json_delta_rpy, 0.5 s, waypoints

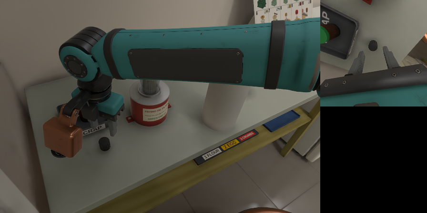R 355 594 86, 3 1 -100, -45 -89 -2, 47. Camera -35 499 541, 71 -9 -70, -9 -100 5

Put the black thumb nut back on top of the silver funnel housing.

{"arm": {"position": {"x": -2.1, "y": 6.8, "z": -68.0}, "rotation": {"roll": -0.7, "pitch": 1.2, "yaw": 1.3}}}
